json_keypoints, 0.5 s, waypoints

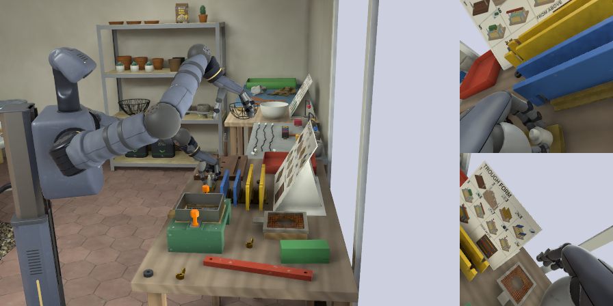R 571 -148 394, 0 0 -100, 100 0 0, 96, tips 15 -12 123, 21 106 124, 4 106 125, -13 107 122, -28 104 102. L 547 194 43, 0 0 -100, -100 -3 0, 19, tips 15 -29 125, 24 -62 126, 6 -64 125, -10 -40 66, -22 -39 60. Base. Camera 237 -1576 704, 21 93 -29, 97 -23 -2
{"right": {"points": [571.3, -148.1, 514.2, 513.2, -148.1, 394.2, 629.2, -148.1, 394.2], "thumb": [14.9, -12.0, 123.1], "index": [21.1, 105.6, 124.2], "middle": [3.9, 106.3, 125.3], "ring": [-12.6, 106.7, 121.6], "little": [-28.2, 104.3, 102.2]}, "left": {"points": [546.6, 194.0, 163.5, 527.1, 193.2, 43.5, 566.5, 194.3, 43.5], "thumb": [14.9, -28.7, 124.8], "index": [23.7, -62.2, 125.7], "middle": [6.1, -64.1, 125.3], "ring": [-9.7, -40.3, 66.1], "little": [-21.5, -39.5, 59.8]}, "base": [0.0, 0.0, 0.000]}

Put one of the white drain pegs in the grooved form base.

{"right": {"points": [571.0, -148.2, 514.5, 513.0, -148.2, 394.5, 629.0, -148.1, 394.5]}, "left": {"points": [546.6, 194.0, 188.5, 535.5, 193.4, 68.5, 558.1, 194.1, 68.5], "thumb": [15.8, -39.4, 122.1], "index": [22.9, -57.2, 124.6], "middle": [6.1, -59.4, 123.5], "ring": [-9.6, -40.2, 60.8], "little": [-20.1, -39.5, 55.8]}}
